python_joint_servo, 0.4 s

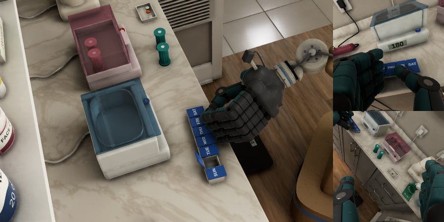R joints 41 12 80 61 -84 10, 668 -29 279, 29 77 -56, 90 -2 43, 156, tips 0 -96 181, 43 93 184, 14 93 184, -14 93 184, -43 93 184. L joints -12 6 103 -52 -50 141, 466 476 53, 61 68 -40, 63 -73 -27, 22, tips 0 26 180, 43 -22 183, 14 -22 183, -14 -22 183, -43 -22 183. Torso joints 655. Camera 231 1041 916, 33 -50 -80, -89 -45 -9
right.servo_j([0.721, 0.214, 1.389, 1.057, -1.464, 0.169])
right.gripper.move(0.156)
right.move_thumb(0.000, -0.096, 0.181)
right.move_index(0.043, 0.093, 0.184)
right.move_middle(0.014, 0.093, 0.184)
right.move_ring(-0.014, 0.093, 0.184)
right.move_little(-0.043, 0.093, 0.184)
left.servo_j([-0.214, 0.105, 1.793, -0.905, -0.880, 2.457])
left.gripper.move(0.022)
left.move_thumb(0.000, 0.026, 0.180)
left.move_index(0.043, -0.022, 0.183)
left.move_middle(0.014, -0.022, 0.183)
left.move_ring(-0.014, -0.022, 0.183)
left.move_little(-0.043, -0.022, 0.183)
torso.move(0.655)

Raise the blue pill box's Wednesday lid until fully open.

right.servo_j([0.722, 0.213, 1.387, 1.057, -1.464, 0.168])
left.servo_j([-0.185, 0.129, 1.729, -0.910, -0.866, 2.500])
